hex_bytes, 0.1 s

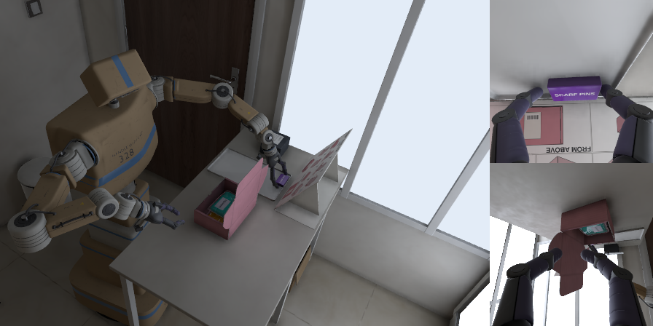R -126 1102 918, 69 62 38, -48 -1 88, 26, tips 0 -21 146, 0 21 146. L 299 1277 1333, 44 87 -23, 47 0 88, 82, tips 0 50 146, 0 -49 146. Base. Camera 1297, 7 66 74, 100 -10 0

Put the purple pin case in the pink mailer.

800800800800800800CBD8008008008008008008008008008008008005F08007AC800800855800800800800
